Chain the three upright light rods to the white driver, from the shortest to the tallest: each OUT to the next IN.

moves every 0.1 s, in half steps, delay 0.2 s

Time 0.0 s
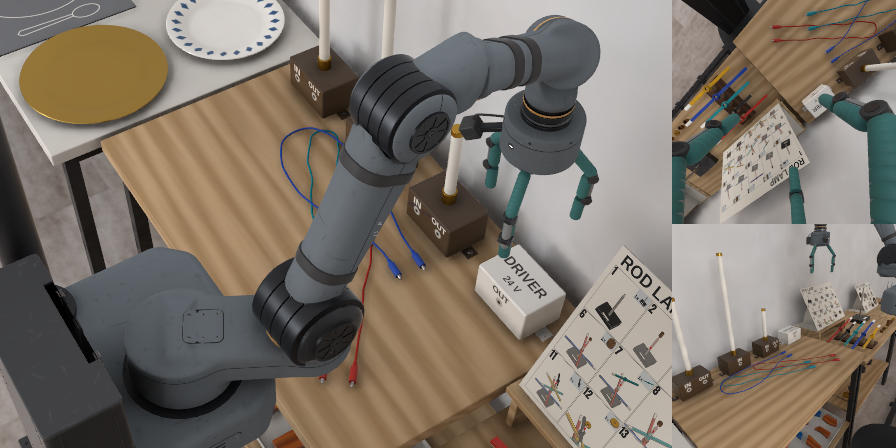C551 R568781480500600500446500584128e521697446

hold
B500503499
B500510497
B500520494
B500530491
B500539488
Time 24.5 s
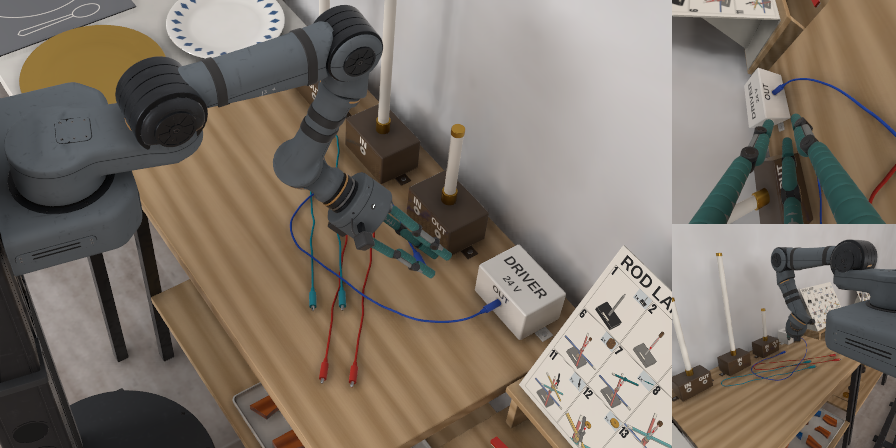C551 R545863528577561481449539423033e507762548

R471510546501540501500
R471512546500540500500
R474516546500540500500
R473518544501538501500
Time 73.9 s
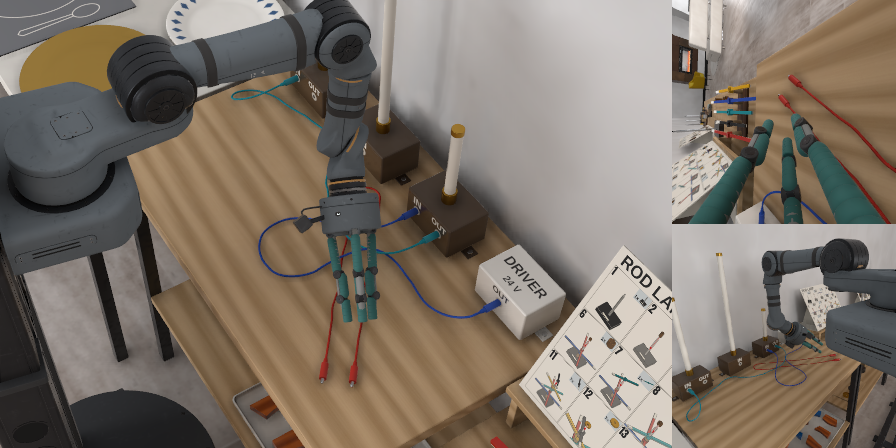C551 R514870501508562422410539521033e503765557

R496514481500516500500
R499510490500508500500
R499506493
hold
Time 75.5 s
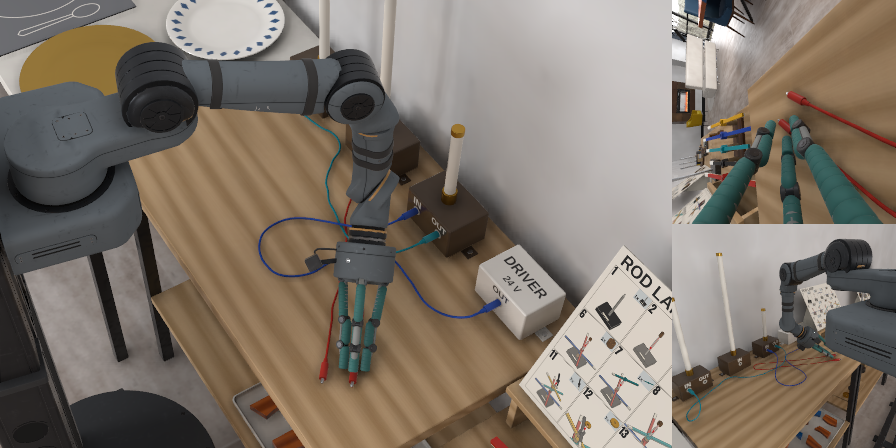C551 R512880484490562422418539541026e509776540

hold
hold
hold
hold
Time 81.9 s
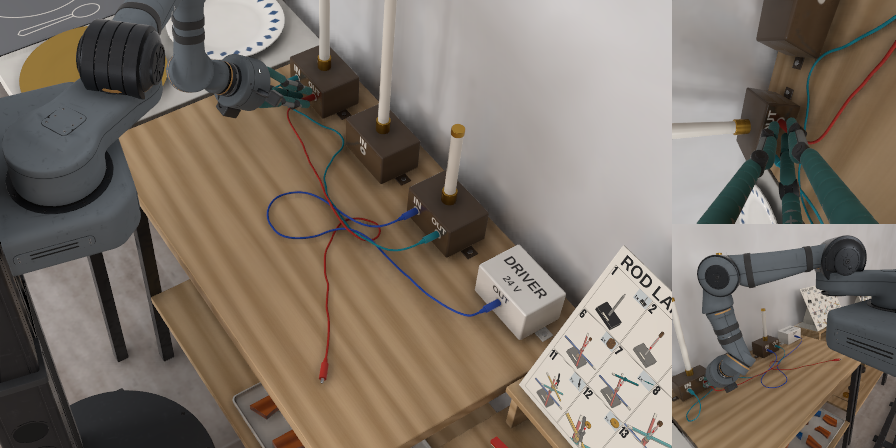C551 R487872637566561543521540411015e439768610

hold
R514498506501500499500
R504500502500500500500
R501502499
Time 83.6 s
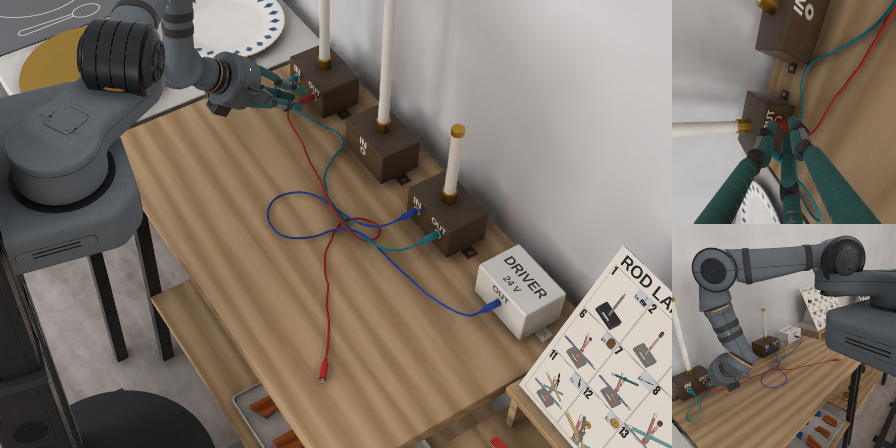C551 R483868631568562539516539409022e433764611

R506492415500542500500
R509494415500540500500
R510496417500540500500
R513496417497540500500
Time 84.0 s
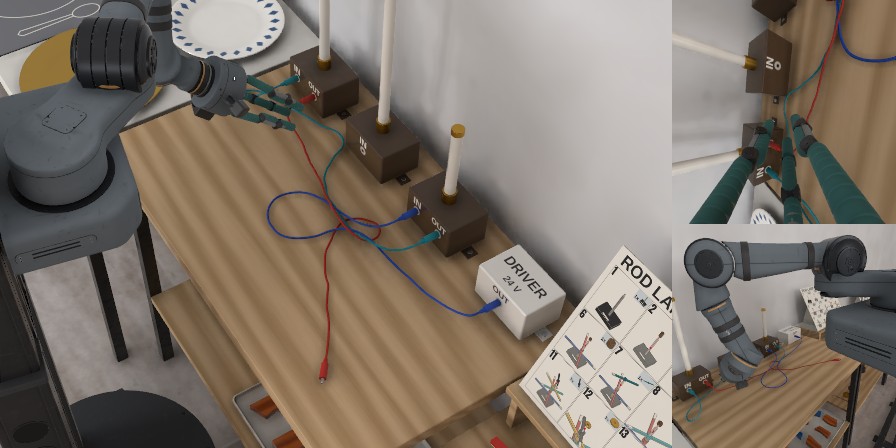C551 R482865614577562518490540409033e426761613

R511496416497540500500
R511496416500540500500
R510494417500540500500
R511494416500542500500
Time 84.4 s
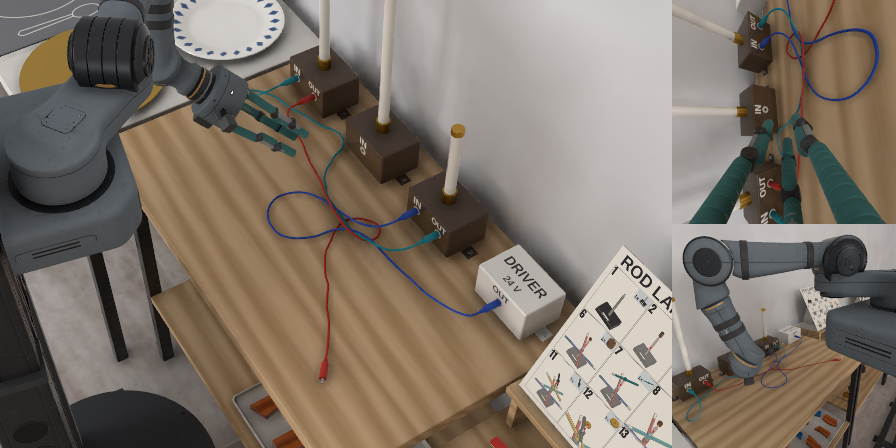C551 R485864596579562495464539415033e427760613

R513498417500540500500
R513500417500540500500
R513500417499540501500
R513500417499540501500
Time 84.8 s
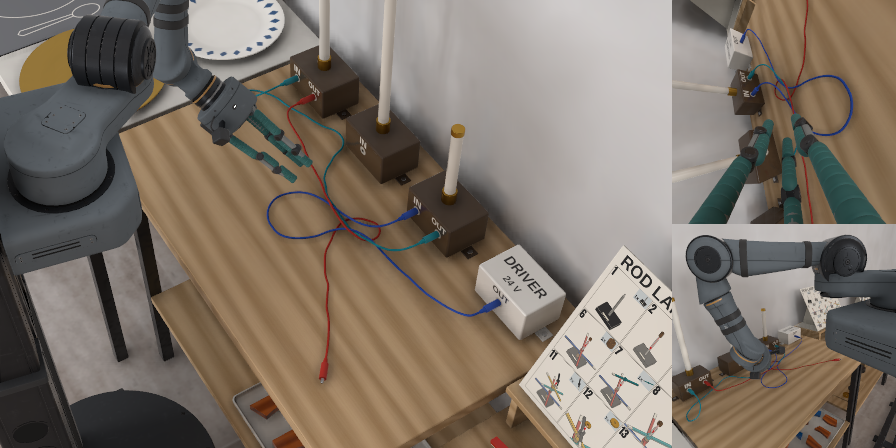C551 R487863578574562473441540430033e435759612

R513504417500540500500
R514506416499540499500
R513506417500538500500
R513508417500540500500
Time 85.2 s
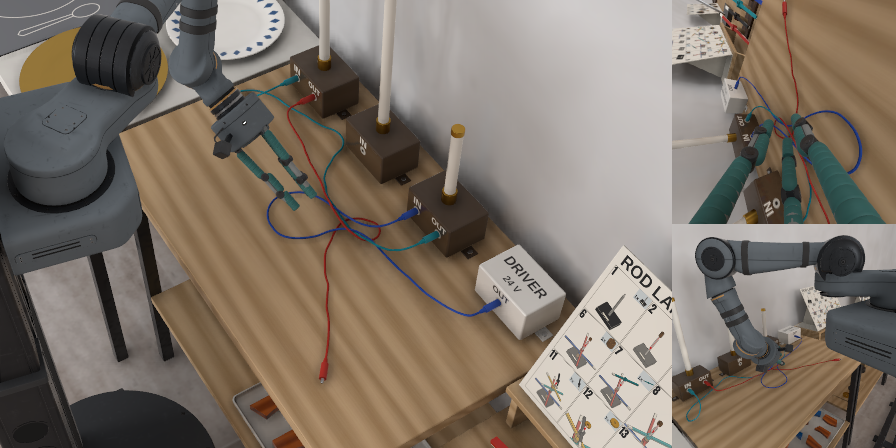C551 R490863560562562452423539451033e448759608

R513508417500540500500
R513510417500538500500
R513510417500538500500
R514510416500540500500
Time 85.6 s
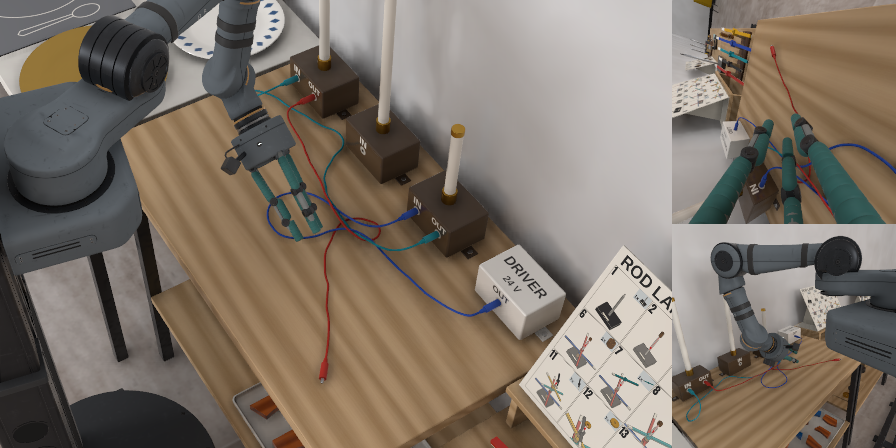C551 R493864542546561436412540475033e465760600

R516510417500540500500
R516510417500538500500
R513510417500538500500
R511510416500538500500
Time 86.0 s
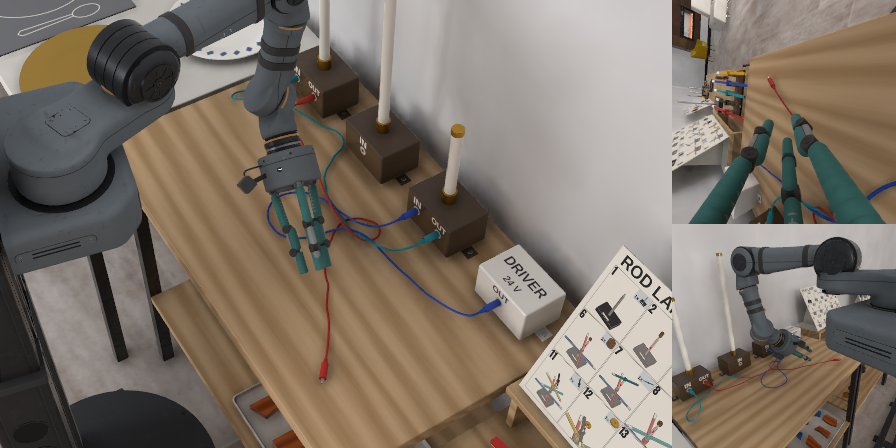C551 R496867524525561425408540502033e483762585

R511514418500536500500
R511518424500534500500
R508518441500528500500
R503514462500516500500
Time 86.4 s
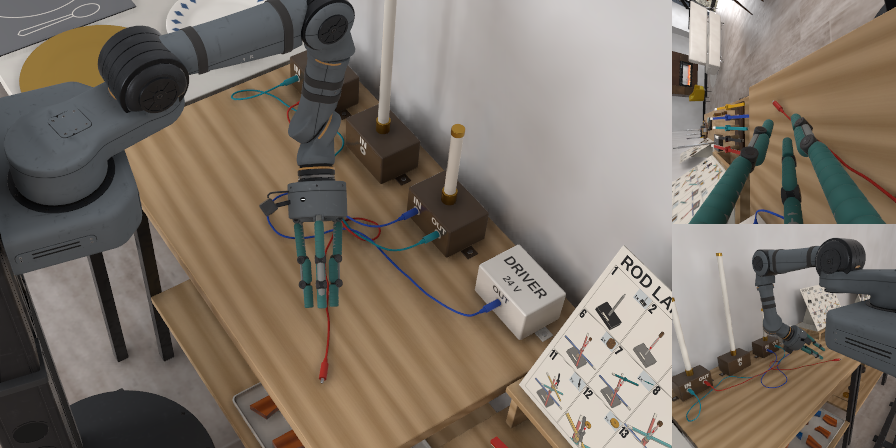C551 R498869508505561421412539525033e498764566

R502510482499506499500
R499508493
R500504497501500499500
hold
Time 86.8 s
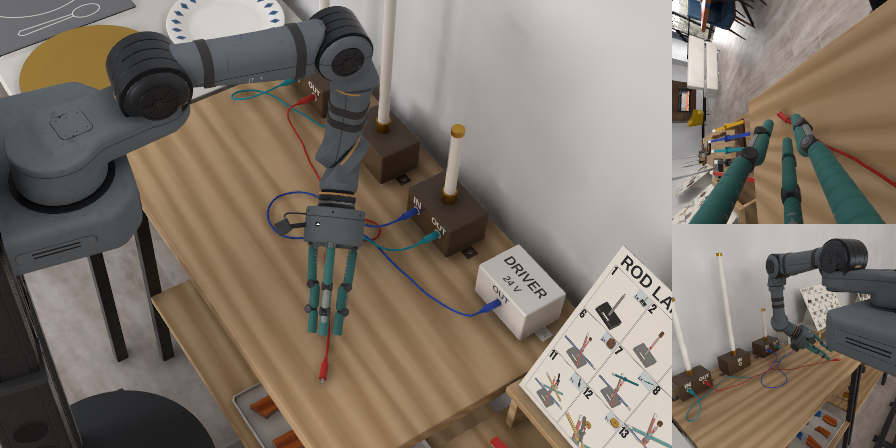C551 R499872497491561421417539540033e504768554

hold
hold
hold
R499510476500500500493
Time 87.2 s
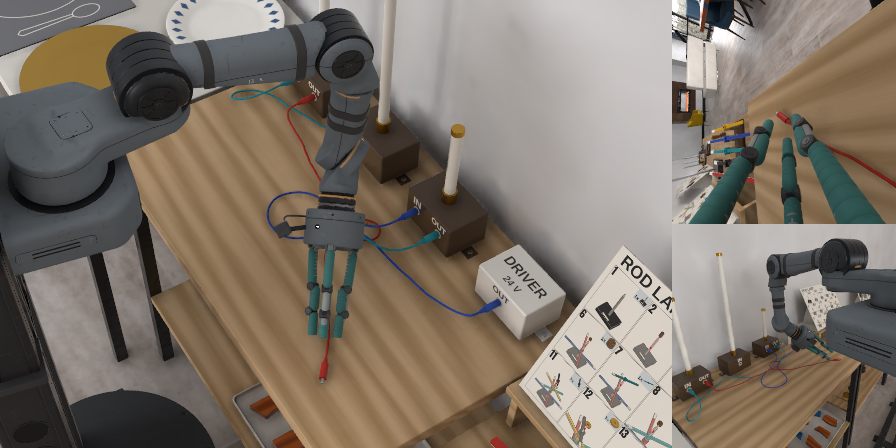C551 R499873496491562422417539541033e504768554

R502520452500502500500
R500526448
R500526462
R499522479
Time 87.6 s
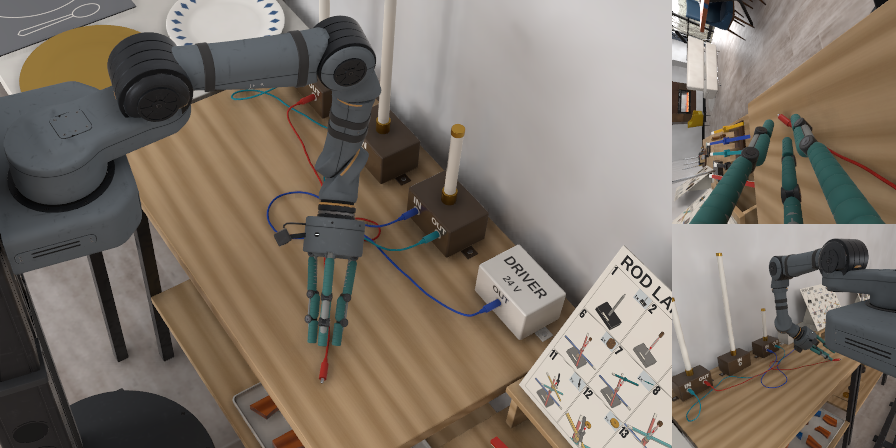C551 R499875491490562422418539541029e506770549

R500516492
R501510499
R500506500
R501506499500500500474
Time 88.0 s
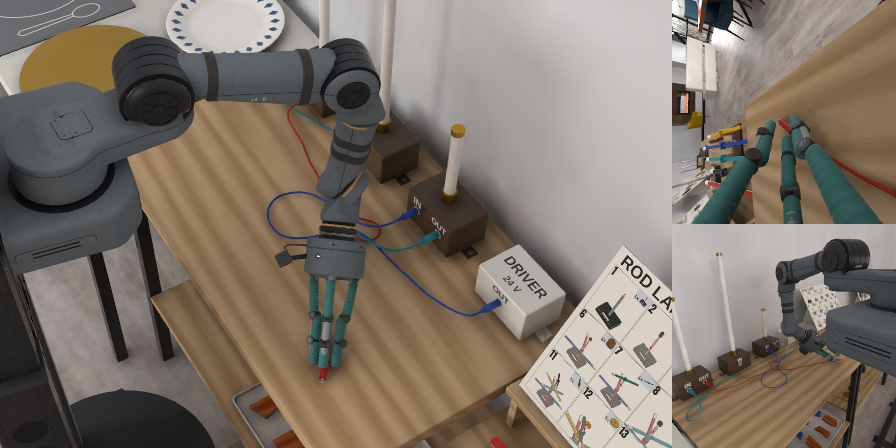C551 R499880486490562422418539541026e507775544

hold
hold
hold
hold
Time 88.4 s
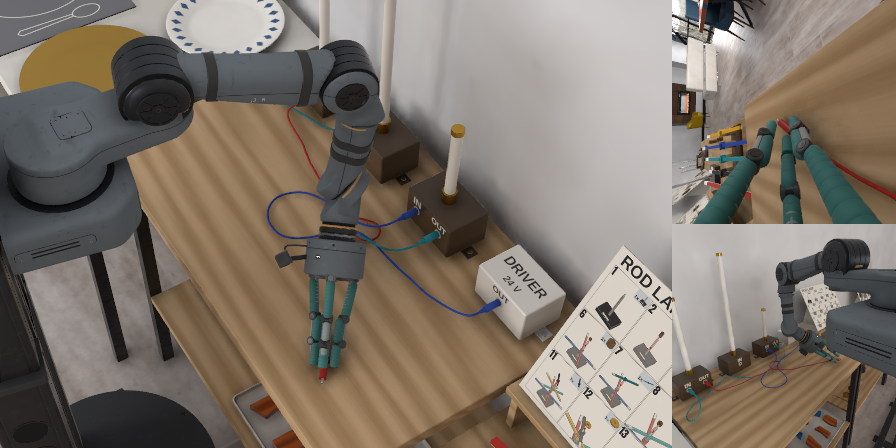C551 R499880486490561422418539541021e507775544

R500502500
hold
hold
hold
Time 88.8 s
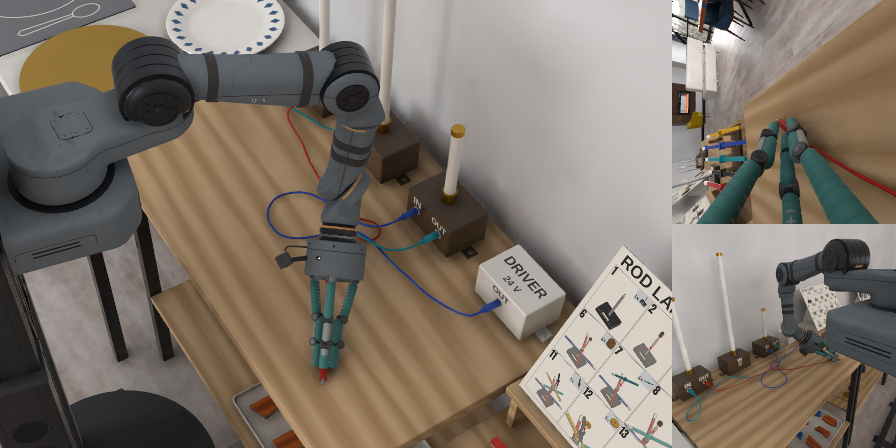C551 R499880486490561422418539541015e507776544

hold
R498476504500492500500
R497450511500482500500
R496442528500472500500
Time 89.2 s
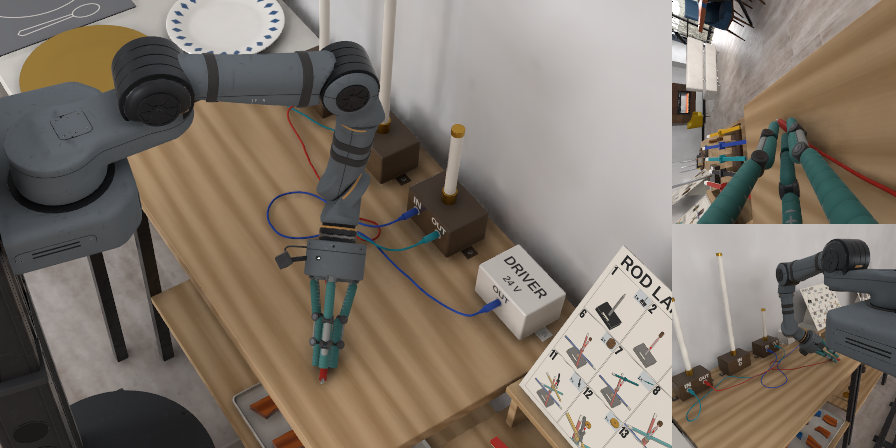C551 R499880486490561422418539541015e507776544

R493450545497466500500
R492462559497462500500
R493472566497462500500
R493480566499464501500
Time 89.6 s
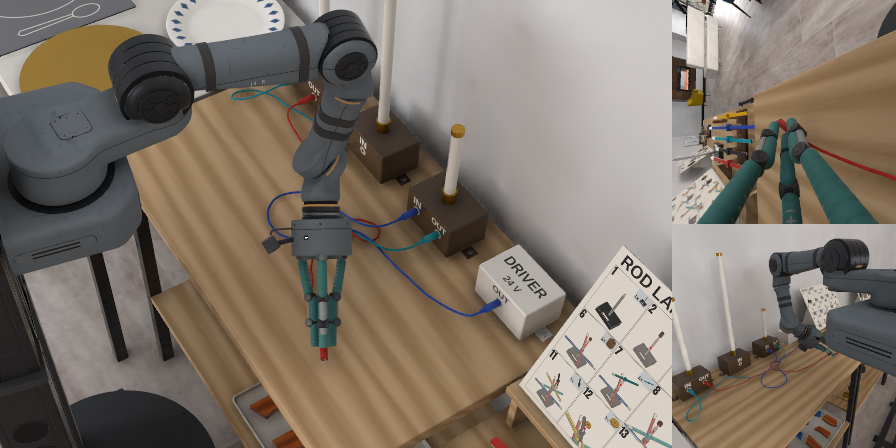C551 R499870491506562422412539525015e504766554

R495486568499462501500
R495490568500462500500
R496490569500462500500
R496490569500462500500
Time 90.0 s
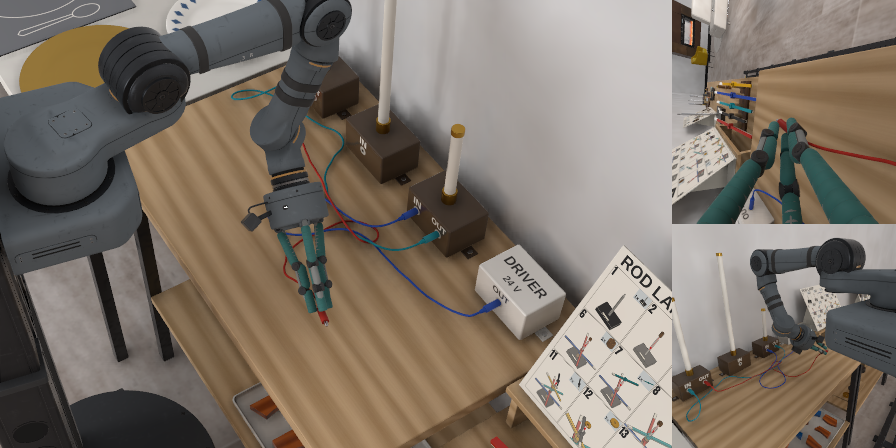C551 R498865504525562425408539502015e494764572

R495490568500462500500
R495492568500462500500
R498494568500462500500
R498496568499462499500
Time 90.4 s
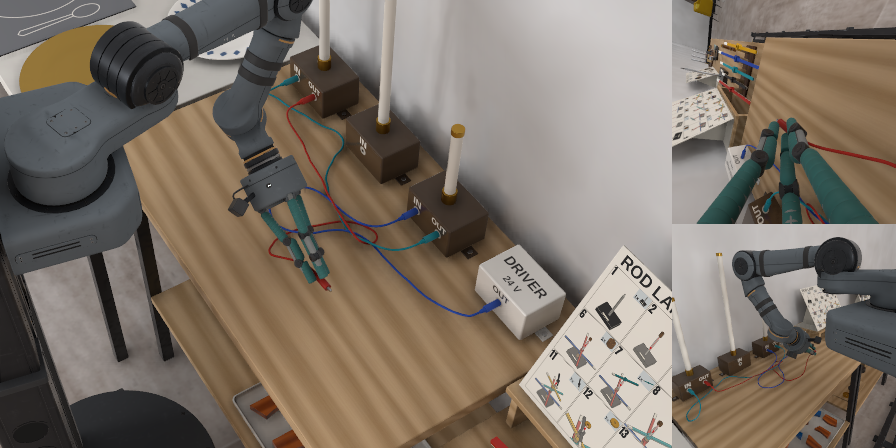C551 R496863521548562437412540472015e480765588

R498498568500462500500
R498500568500462500500
R499502566500462500500
R499504566500460500500
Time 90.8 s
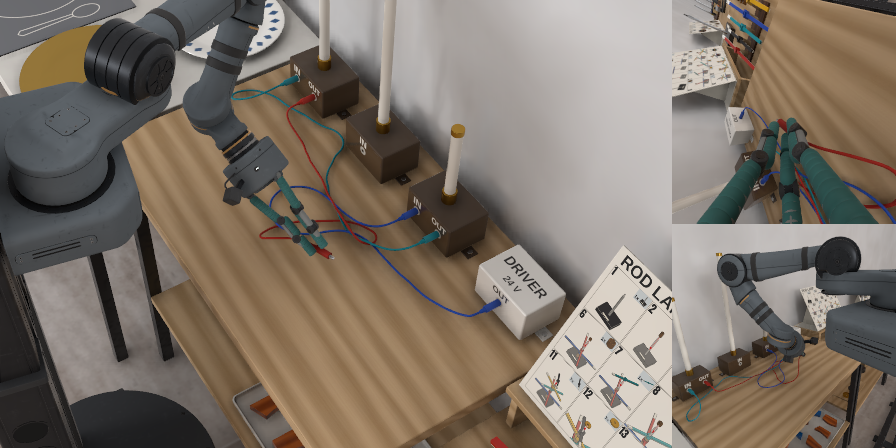C551 R496862536564561453424540449015e465767599

R498508568500460500500
R499510566499462499500
R501510565500462500500
R501512565500462500500
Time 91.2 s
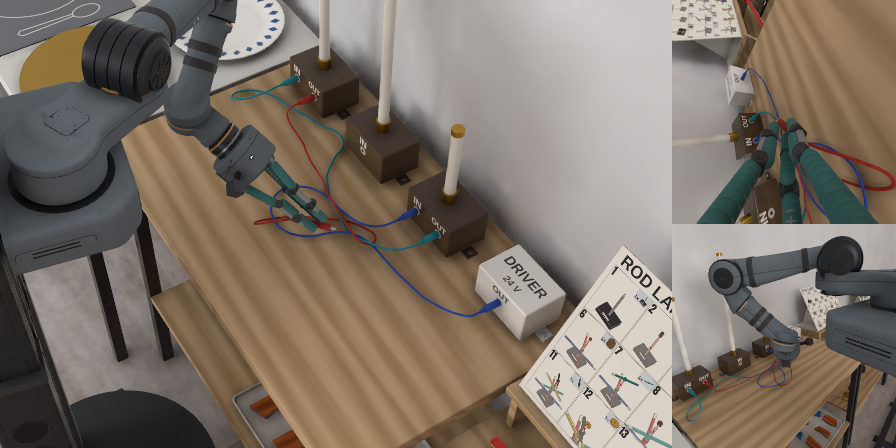C551 R495863550574562473442539429015e454771604

R501514565500460500500
R502514567500460500500
R502512567501462499500
R503512565501462499500
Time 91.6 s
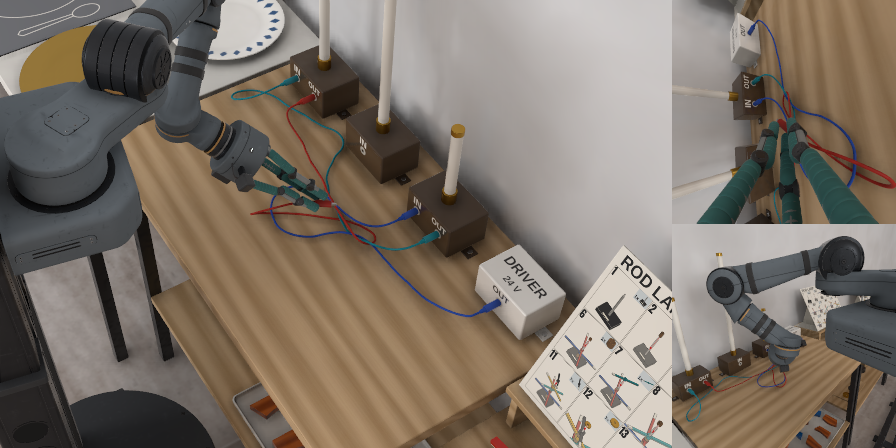C551 R495866564579561495464539415015e447776606

R506514565500460500500
R512514566500460500500
R518514563500460500500
R526516558501462501500
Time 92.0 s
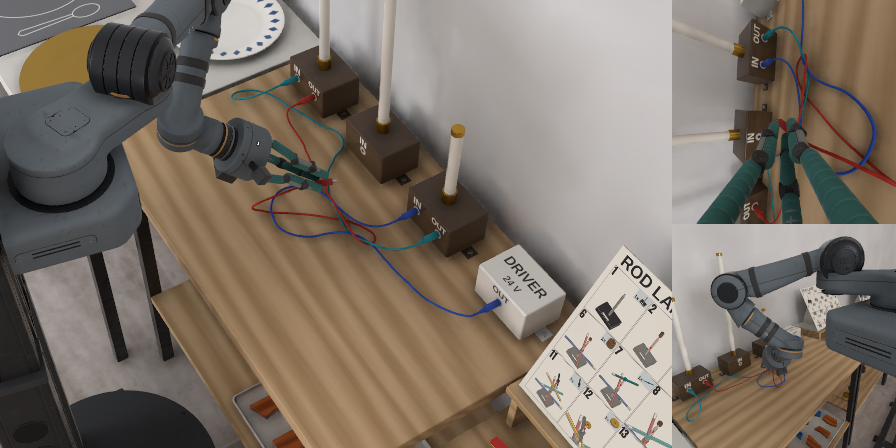C551 R495869579577561518490539408015e449779603

R532514549501466501500
R530510532500476500500
R523506516500488500500
R515502508
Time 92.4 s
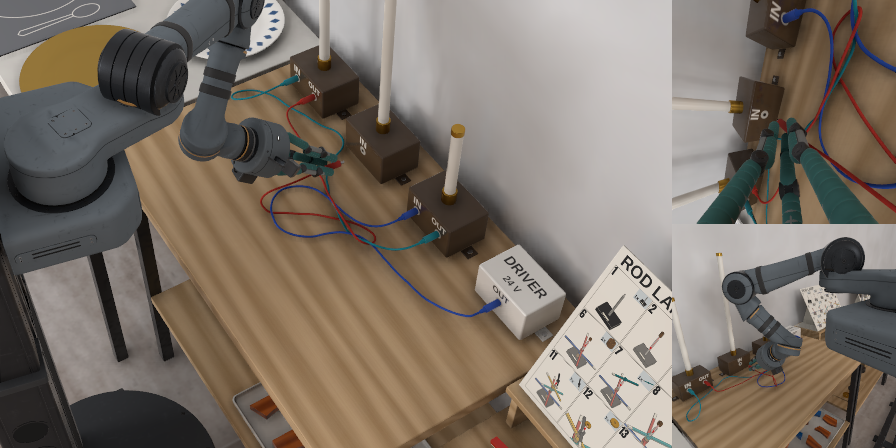C551 R500872591569561538515539409015e463778595

R508502503500498500500
R504500502
hold
R500500500
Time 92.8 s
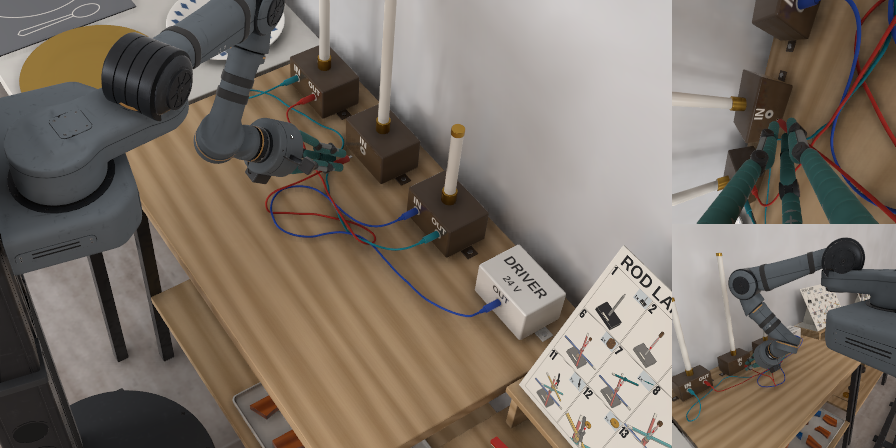C551 R504873594567561542521539410015e469777591

hold
hold
R508500506501500501500
R515500513500500503500
R518498513
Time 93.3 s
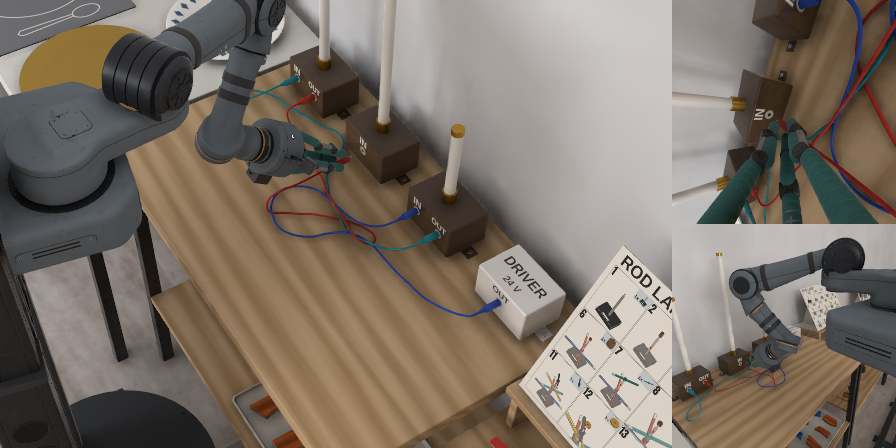C551 R504873594567561542521539410015e470777591

R512498510
R510498507
R511500506
R512500508
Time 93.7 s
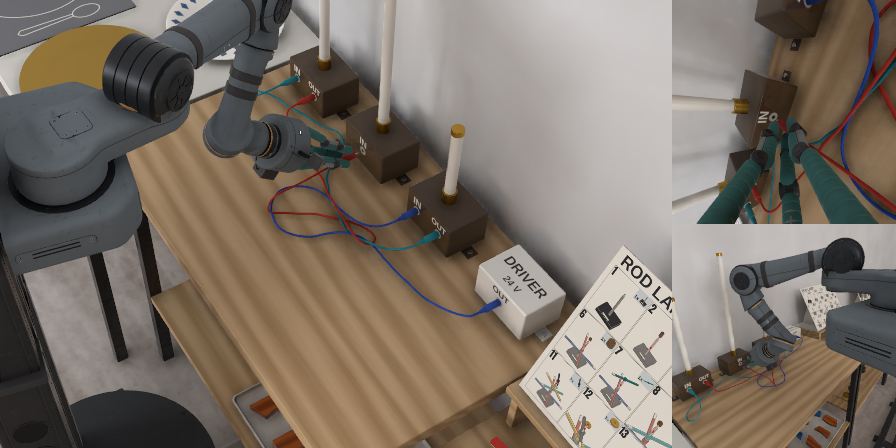C551 R507873596566562542520539410015e472774590

R514500509501502499500
R514498509503502497500
R515498510
R521498513503500497500
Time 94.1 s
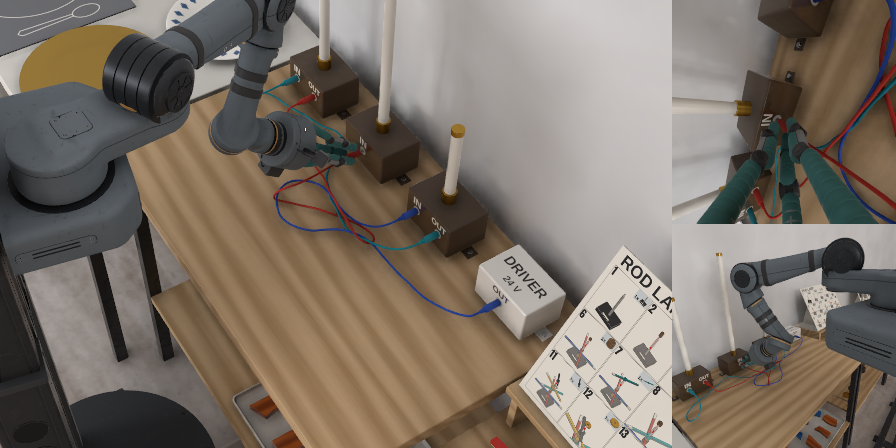C551 R509872598566562542520540410015e474773589

R522498515504500496500
R522498515
R519496512
R518496513503500494500
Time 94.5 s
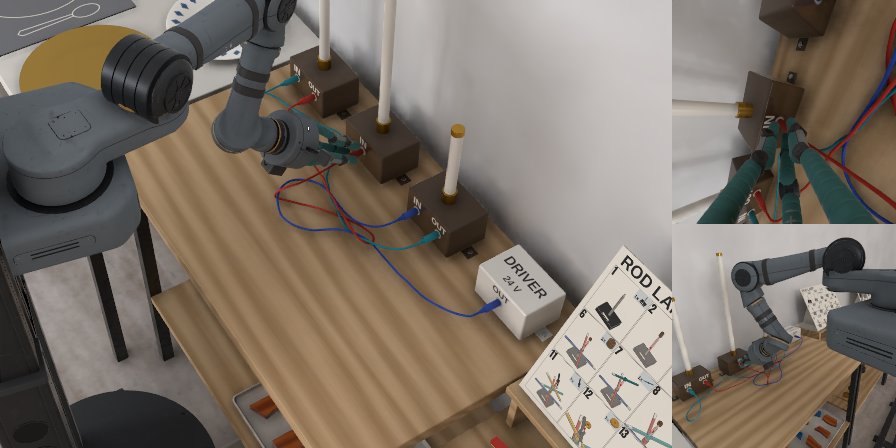C551 R510872599566562542520540410015e475773589

hold
hold
hold
R511498506501500499500
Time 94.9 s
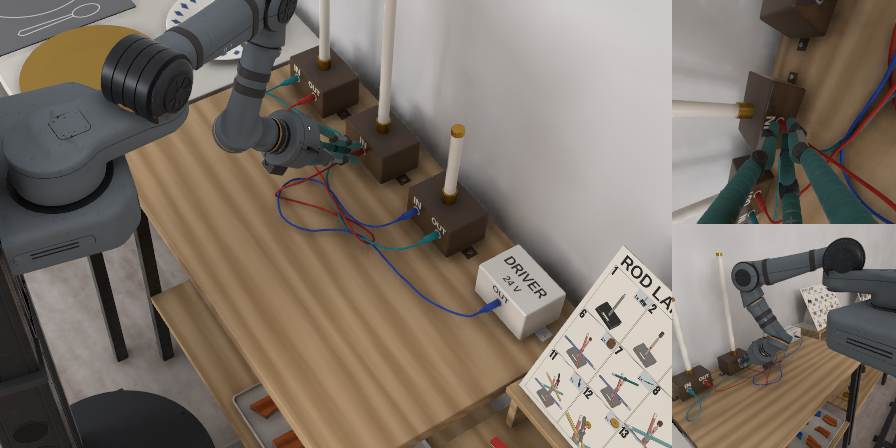C551 R511872599566562542520540410015e475773589

R503500500500500500500
R500502500500500500500
R499502499
hold
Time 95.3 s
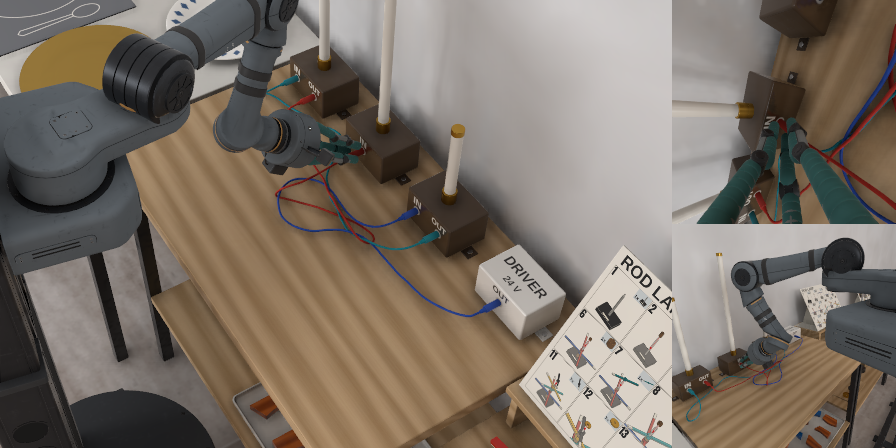C551 R511872599566562542520540410015e475772589

hold
R499502499499500501510
R499502499499500501507
R499500499
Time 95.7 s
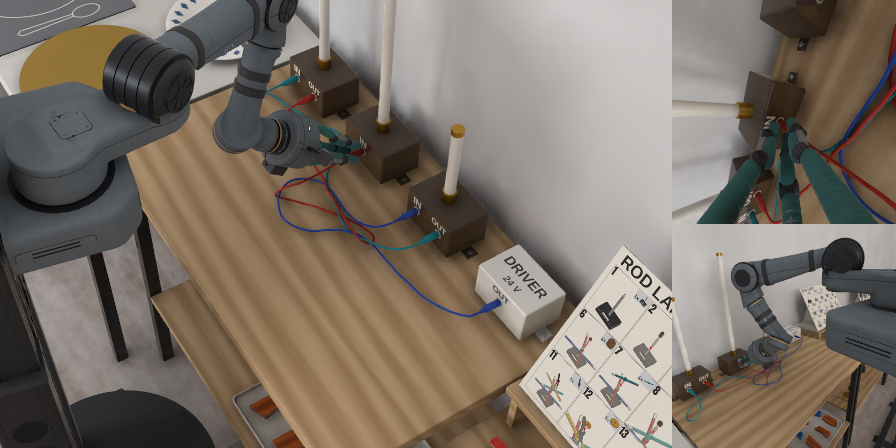C551 R511872599566562542520540411015e475773589

hold
R493492496
R479478487
R467460479
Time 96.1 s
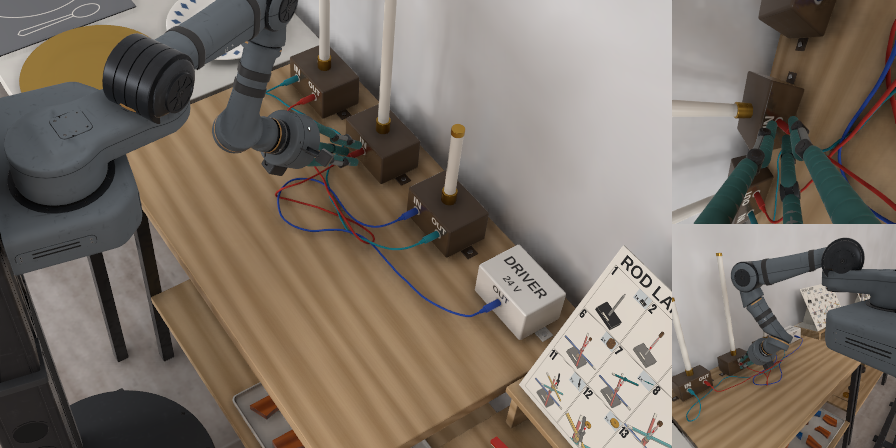C551 R510873598566562542520539410022e475773589

R458442476
R460434477500500497520
R470440482
R476448486
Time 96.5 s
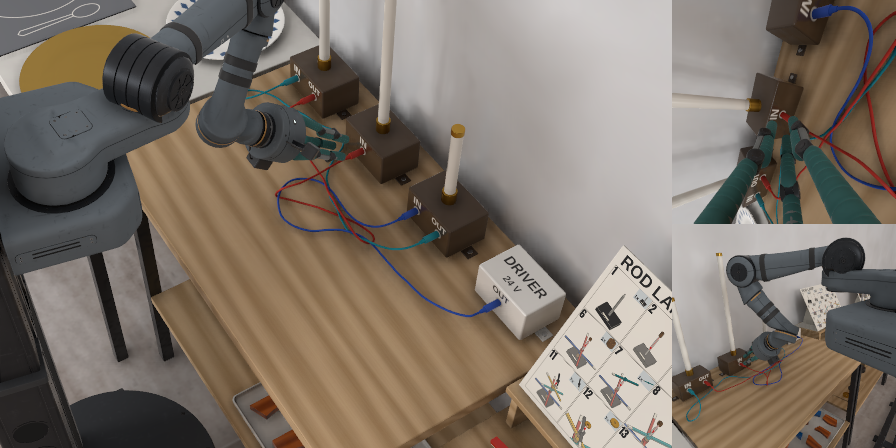C551 R503863594566563542520539410022e471768592

R483454488501502499540
R489462491501502499540e437452493
R488470492500500500540e418438470
R483470491500500500540e424438462
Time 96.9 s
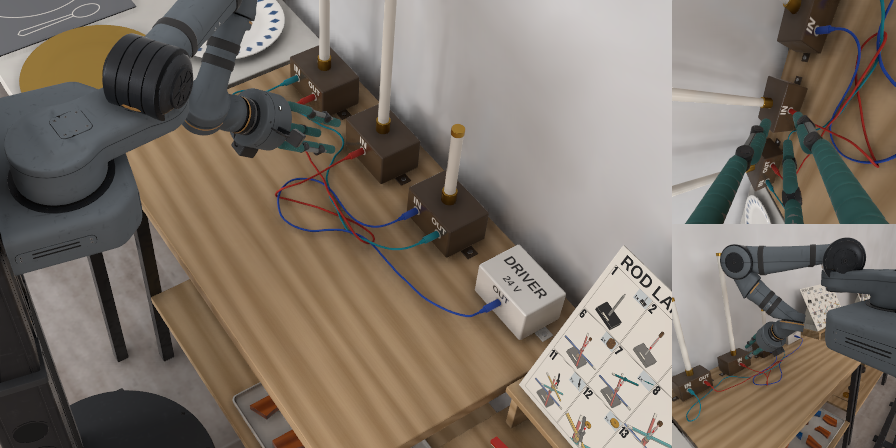C551 R499852591566562541519539410046e465761595

R483470491500500500539e448448464
R487474495e467454468
R489472497e470452462
R488468492e470452456
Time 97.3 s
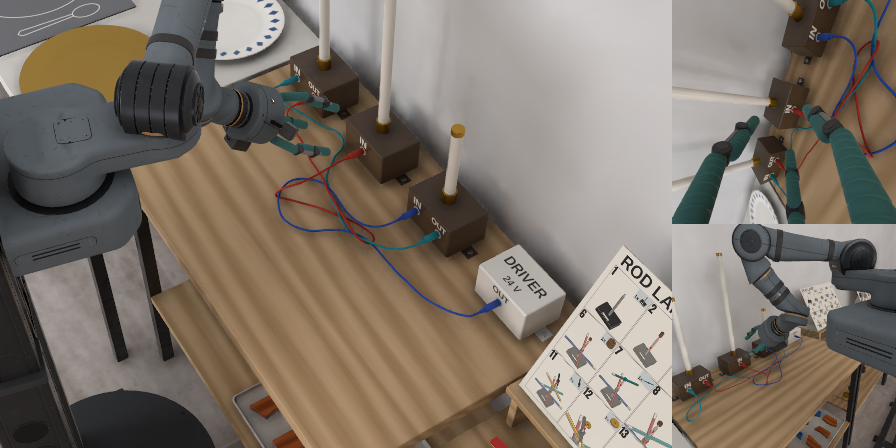C551 R496846589566562542520540410081e451750588

R488474492e476460462
R493488496
hold
hold
